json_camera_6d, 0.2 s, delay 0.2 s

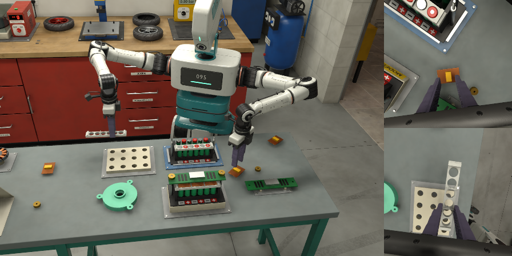R -359 19 1599, -4 81 58, -12 -58 81, 29. L 202 148 1569, -4 81 59, 62 -44 65, 38. Base. Camera 1094, 4 -81 -58
{"right": {"position": [-0.359, 0.019, 1.599], "rotation": [-0.992, 0.033, -0.119, -0.116, -0.580, 0.806], "gripper": 0.029}, "left": {"position": [0.202, 0.148, 1.569], "rotation": [-0.781, -0.392, 0.486, 0.623, -0.436, 0.650], "gripper": 0.038}, "base": [0.000, 0.000, 0.000]}

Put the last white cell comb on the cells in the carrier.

{"right": {"position": [-0.258, 0.011, 1.604], "rotation": [-0.992, 0.043, -0.122, -0.124, -0.583, 0.803], "gripper": 0.021}, "left": {"position": [0.202, 0.152, 1.570], "rotation": [-0.764, -0.399, 0.507, 0.644, -0.423, 0.638], "gripper": 0.038}, "base": [0.000, 0.000, 0.000]}
